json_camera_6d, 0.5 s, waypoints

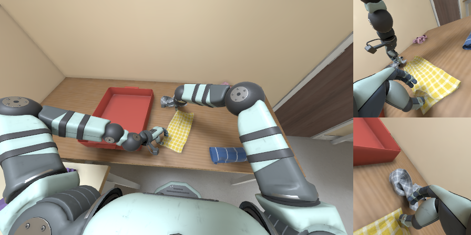R -3 -69 739, -3 56 83, -5 -83 56, 33, tips 13 17 105, 20 62 105, 6 62 105, -8 34 55. L -65 111 613, 32 56 77, -36 82 -44, 32, tips 12 -17 104, 20 -61 105, 5 -62 105, -8 -34 55. Base. Head 5 55. Camera 638, 0 -57 -82
{"right": {"position": [-0.003, -0.069, 0.739], "rotation": [-0.998, 0.026, -0.049, -0.049, -0.825, 0.563], "gripper": 0.033, "thumb": [0.013, 0.017, 0.105], "index": [0.020, 0.062, 0.105], "middle": [0.006, 0.062, 0.105], "ring": [-0.008, 0.034, 0.055]}, "left": {"position": [-0.065, 0.111, 0.613], "rotation": [0.876, 0.134, -0.464, -0.361, 0.820, -0.445], "gripper": 0.032, "thumb": [0.012, -0.017, 0.104], "index": [0.020, -0.061, 0.105], "middle": [0.005, -0.062, 0.105], "ring": [-0.008, -0.034, 0.055]}, "base": [0.000, 0.000, 0.000], "head": [0.088, 0.961]}

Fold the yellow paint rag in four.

{"right": {"position": [0.003, -0.076, 0.722], "rotation": [-0.991, 0.030, -0.128, -0.097, -0.824, 0.559], "gripper": 0.033, "thumb": [0.012, 0.016, 0.104], "index": [0.020, 0.063, 0.104], "middle": [0.006, 0.063, 0.105], "ring": [-0.008, 0.034, 0.055]}, "left": {"position": [-0.067, 0.100, 0.600], "rotation": [0.890, 0.222, -0.398, -0.402, 0.794, -0.456], "gripper": 0.032, "thumb": [0.012, -0.017, 0.104], "index": [0.020, -0.061, 0.105], "middle": [0.005, -0.062, 0.106], "ring": [-0.008, -0.034, 0.055]}, "base": [0.000, 0.000, 0.000], "head": [0.087, 0.961]}
